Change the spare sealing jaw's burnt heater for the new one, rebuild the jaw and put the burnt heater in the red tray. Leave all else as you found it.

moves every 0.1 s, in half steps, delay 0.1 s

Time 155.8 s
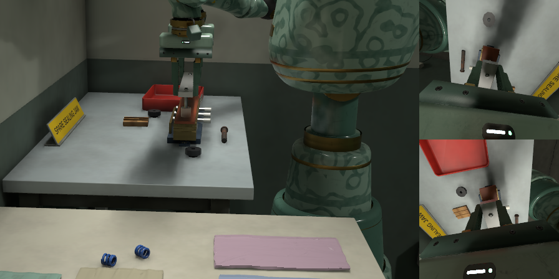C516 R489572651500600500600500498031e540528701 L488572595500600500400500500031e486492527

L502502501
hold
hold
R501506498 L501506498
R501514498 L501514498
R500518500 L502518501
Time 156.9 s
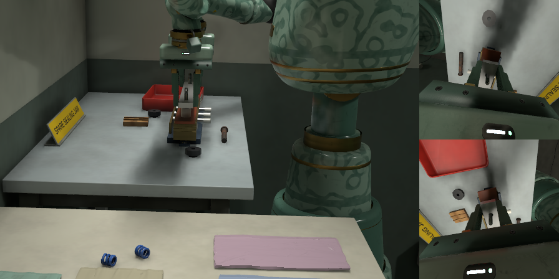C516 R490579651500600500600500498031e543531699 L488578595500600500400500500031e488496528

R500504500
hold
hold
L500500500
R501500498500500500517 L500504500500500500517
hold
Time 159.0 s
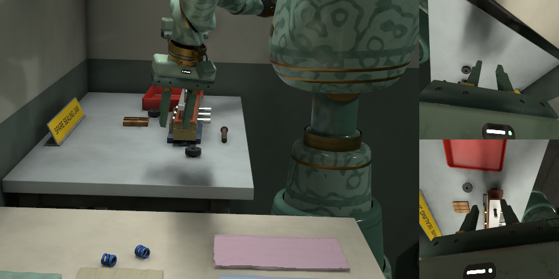C516 R485569654500600500596500527048e538527702 L485577544483598514404487474032e511489479

R468498522502444501500 L491496396517478511500
R468500522502444501500 L491498396517478513500
R468500522500444500500e490500494 L491498396517480511500
R468498522500444500500 L493498395518480509500
R469498520500444500500 L492498396520480510500
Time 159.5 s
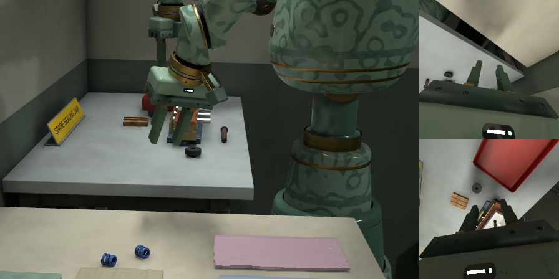C516 R476570660500600500571500571048e535525702 L482577516470592525413484454032e536481463

R469498520500444500500 L494498399520480510500
R474500518502452501500 L492498414516482508500
R479500516502460501500 L493498429512486507500
R482500514500466500500e494500493 L495498436511488504500
R480498514500466500500e494502493 L496504438511490504500
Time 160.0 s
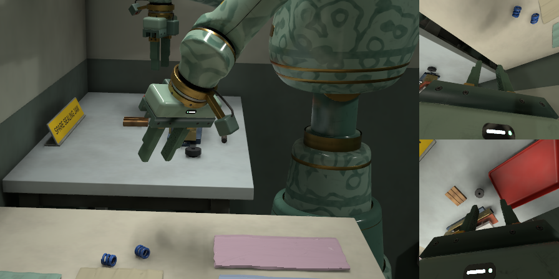C516 R469569665500600500533500594048e531524701 L480576493459585533423487438032e548476459

R480498514500462500500 L496510443513490505500
R480500514500462500500 L497514447513490505500
R483500511500470500500 L493514461510492506500e499520504
R488500508500480500500 L496516477507494505500e507528503
R493500506500486500500 L501518487506496502500e514530503
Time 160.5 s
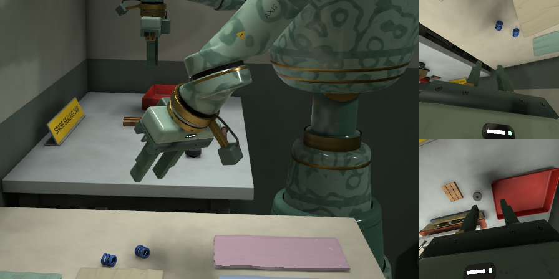C516 R464569668500600500503500600048e529523700 L479579479453580538429491431032e549478459

R493500506502486501500 L501516487504496501500e516530504
R492500505501486503500 L499514487504496501500e513528505
R494502504500488500500 L501518487506496502500e509530505
R493504506500484500500 L497528486507494503500e511544511
R488508508500476500500 L496552488513490505500e510578523
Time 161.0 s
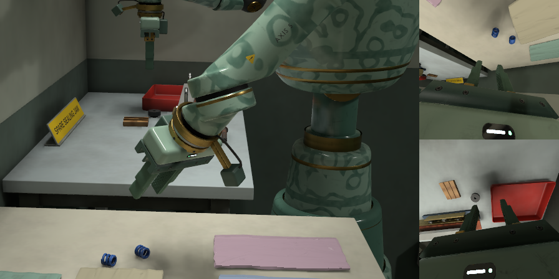C516 R462570669500600500491500600048e528523700 L479584476450577540431493428032e552486461

R489512506500472500500 L500568489516488504500e511594534
R494514504500472500500 L500564496514488503500e505586536
R497512503500478500500 L500544500510492502500
R499508502500488500500 L499520502
hold
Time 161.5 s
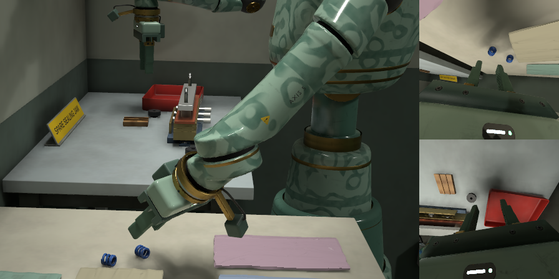C516 R460573671500600500469500595048e527524698 L478598474445571544437500422032e554505468

hold
hold
L498508499499506502500
L496520500499514502500
L497530503e482542530
L499534502500504500500e487544534
